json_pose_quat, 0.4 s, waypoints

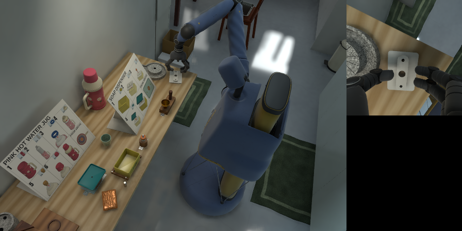R 516 -274 51, -1 0 -100, -92 -39 1, 45, tips 0 -34 159, 15 33 160, -15 33 160. Camera 27 1066 1296, 21 -59 -78, -91 -41 6
{"arm": {"position": [0.516, -0.274, 0.051], "rotation": [0.002, 0.834, -0.551, -0.006], "gripper": 0.045, "thumb": [0.000, -0.034, 0.159], "index": [0.015, 0.033, 0.160], "middle": [-0.015, 0.033, 0.160]}}

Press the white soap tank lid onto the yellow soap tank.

{"arm": {"position": [0.510, -0.260, 0.031]}}
